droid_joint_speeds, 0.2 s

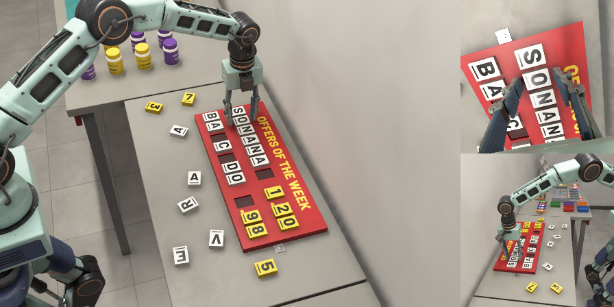R joints -24 60 -19 60 19 62 103, 660 164 45, 1 0 -100, 99 -13 1, 56. Torso joints 394. Base. Camera 208 -770 1007, 28 62 -73, 91 -41 0

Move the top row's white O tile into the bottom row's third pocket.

[0.00, 0.00, 0.00, 0.01, 0.00, -0.01, 0.00, 0.59, 0.000, 0.000, 0.000, 0.00]
